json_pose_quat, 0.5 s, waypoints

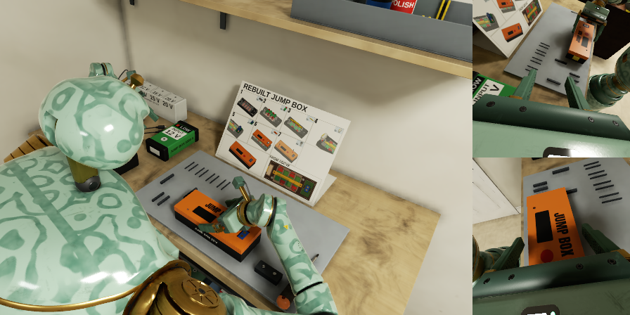R 415 35 77, -9 79 -61, 99 11 1, 109. L 454 401 201, 25 -77 -58, -95 -30 0, 54. Base. Camera -56 -440 804, 59 52 -61, 69 -72 5
{"right": {"position": [0.415, 0.035, 0.077], "rotation": [0.327, -0.596, -0.671, -0.295], "gripper": 0.109}, "left": {"position": [0.454, 0.401, 0.201], "rotation": [0.269, 0.718, -0.525, 0.369], "gripper": 0.054}, "base": [0.000, 0.000, 0.000]}

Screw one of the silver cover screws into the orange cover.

{"right": {"position": [0.413, -0.036, 0.103], "rotation": [0.199, -0.525, -0.794, -0.231], "gripper": 0.069}}
